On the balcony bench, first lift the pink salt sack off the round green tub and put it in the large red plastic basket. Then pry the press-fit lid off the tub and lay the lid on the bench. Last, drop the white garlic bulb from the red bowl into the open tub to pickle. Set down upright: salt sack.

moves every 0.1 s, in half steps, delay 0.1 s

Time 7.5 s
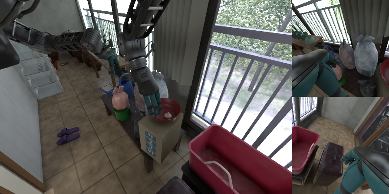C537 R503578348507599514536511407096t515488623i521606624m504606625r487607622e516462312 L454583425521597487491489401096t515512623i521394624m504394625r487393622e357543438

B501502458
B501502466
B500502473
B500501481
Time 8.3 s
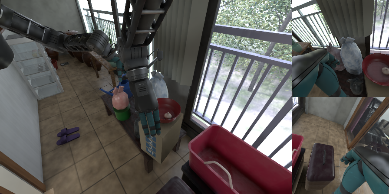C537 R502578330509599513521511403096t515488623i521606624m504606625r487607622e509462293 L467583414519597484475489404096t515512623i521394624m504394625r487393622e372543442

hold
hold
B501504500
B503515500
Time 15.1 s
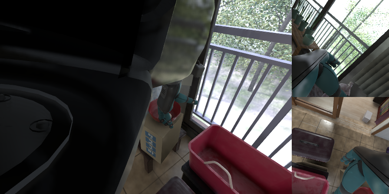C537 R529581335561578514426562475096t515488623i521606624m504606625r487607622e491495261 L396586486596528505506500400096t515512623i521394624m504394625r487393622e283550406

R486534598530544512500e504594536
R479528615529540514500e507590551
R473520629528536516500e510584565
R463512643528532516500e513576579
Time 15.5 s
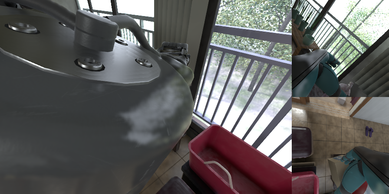C537 R526588353559580511419558512096t515488623i521606624m504606625r487607622e491514267 L396585486596528505506500400096t515512623i521394624m504394625r487393622e283550406

R457498657526528515500e516566593
R450484668524526514500e518556605
R446468674524524516500e519544618
R440456678522522515500e515530625 L500500500
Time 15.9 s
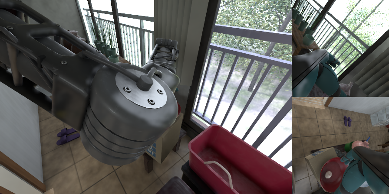C537 R518589384552584514419544538096t515488623i521606624m504606625r487607622e494528286 L396586486596528505506500400096t515512623i521394624m504394625r487393622e283550406

R433442680523520514500e512514633
R425428677521518511500e509500636
R419418670520518510500e505486636
R414410661518516508500e499474634
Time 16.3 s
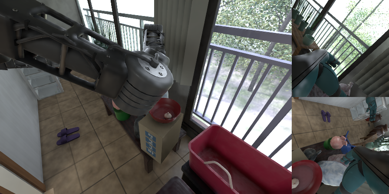C537 R504579420546587519422530556096t515488623i521606624m504606625r487607622e497532312 L396586486596528505506500400096t515512623i521394624m504394625r487393622e283550406

R408406650518514508500e492462629
R402404637517512505500e487452622
R399402625516512504500e479446615
R398402612516510502500e474440606
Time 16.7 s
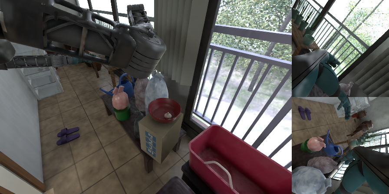C537 R486560451544586524428518567096t515488623i521606624m504606625r487607622e495525339 L396586486596528505506500400096t515512623i521394624m504394625r487393622e282550406

R397406598515508500500e469436596
R400412586516508498500e467432586
R402418576516506498500e464432578
R407424563514506497500e461434568
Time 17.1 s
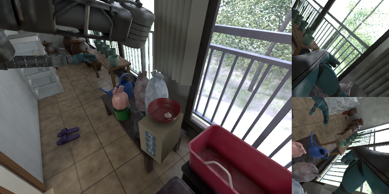C537 R466541472546584530433511573096t515488623i521606624m504606625r487607622e489512359 L396586486596528505506500400096t515512623i521394624m504394625r487393622e283550406

R411430554512504496500e459442559
R416436546512504496500e460440550
R424444538512504498500e460446544
R431452530512504498500e463452537
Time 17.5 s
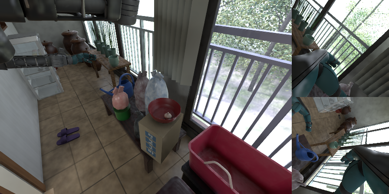C537 R448526484549580535436506576096t515488623i521606624m504606625r487607622e481499371 L396586486596528505506500400096t515512623i521394624m504394625r487393622e283550406

R438460524510502497500e466460529
R447466519510502497500e469464524
R456472517508502497500e472470521
R467480512505502498500e479478513
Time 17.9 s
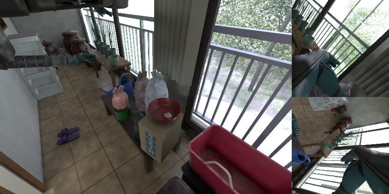C537 R435518490551577539438502578096t515488623i521606624m504606625r487607622e474490378 L396586486596528505506500400096t515512623i521394624m504394625r487393622e282550406

R475484509505500498500e485484509
R485492505e491490505
hold
R497498501
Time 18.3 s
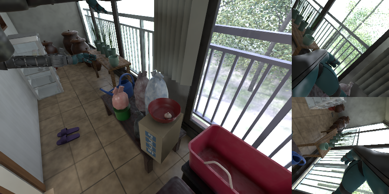C537 R430514492552574541438500578096t515488623i521606624m504606625r487607622e471487380 L396586486596528505506500400096t515512623i521394624m504394625r487393622e283550405

hold
hold
hold
hold
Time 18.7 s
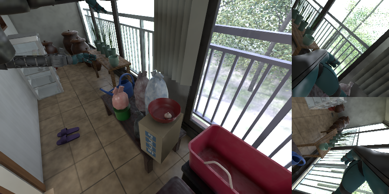C537 R429514492552574541438500578096t515488623i521606624m504606625r487607622e470486380 L396586486596528505505500400096t515512623i521394624m504394625r487393622e282550406

R500504500 L500504500
R500510500e500510500 L500510500e504512495
R500518500e500518500 L500518500e502520496
R500526500e500526500 L500524500e500526500
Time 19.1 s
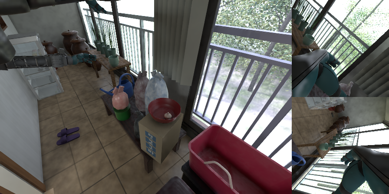C537 R429515492552574541438500578096t515488623i521606624m504606625r487607622e470487380 L396586486596528505506500400096t515512623i521394624m504394625r487393622e283551405

R500530500e500532500 L500530500e499530502
R500538500e500538500 L500538500e499538502
R500544500e500544500 L500546500e500544500
R500550500e500548500 L500550500e504550495
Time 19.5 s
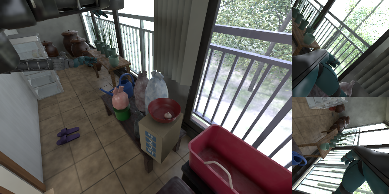C537 R429521492552574541438500578096t515488623i521606624m504606625r487607622e470493380 L396593486596528505506500400096t515512623i521394624m504394625r487393622e283557405

R500554500e500552500 L500554500e509554489
R501554498e500550500 L500554500e506552492
R501550498e500546500 L500550500e503548497
R500544500e500544500 L500544500e500544500
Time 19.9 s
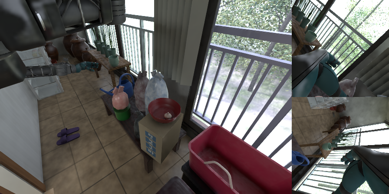C537 R429532492552575541438500578096t515488623i521606624m504606625r487607622e470503380 L396603486596528505506500400096t515512623i521394624m504394625r487393622e284568404

R499542502e499544502 L500544500e500544500
R500544500e499544502 L501544498e500544500
R500542500e500542500 L500542500e497542501
R500544500e500544500 L500544500e500544500
